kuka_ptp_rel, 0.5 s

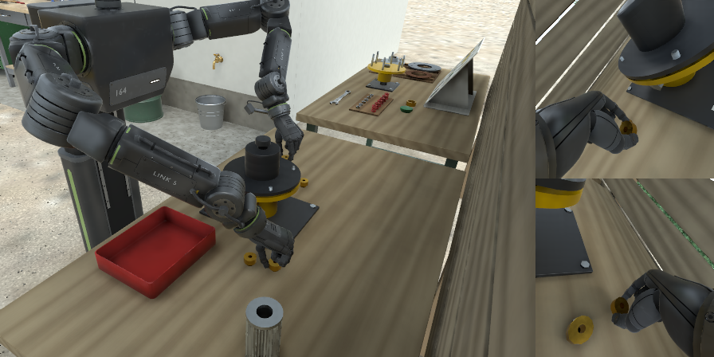R joints 89 32 -122 68 107 -23 -6, 648 -170 30, 0 1 -100, 81 58 0, 12, tips 13 23 104, 13 56 105, 6 37 53, -8 36 47, -18 35 42. L joints 108 50 -135 121 41 -39 76, 487 170 79, 0 1 -100, -93 37 0, 11, tips 14 -23 104, 14 -56 105, 6 -37 53, -9 -36 47, -18 -35 43. Torso joints 757. Base. Camera 906 -682 572, -42 75 -51, 86 51 4

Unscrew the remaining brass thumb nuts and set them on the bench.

R: PTP_REL {A1 -0.48, A2 -0.13, A3 0.27, A4 -0.50, A5 0.24, A6 0.02, A7 -0.53}
R: GRIP(0.0)
L: PTP_REL {A1 -12.37, A2 2.36, A3 6.70, A4 -6.40, A5 -0.05, A6 6.32, A7 -14.31}
L: GRIP(0.0)
SET_torso({t1 -2.9})
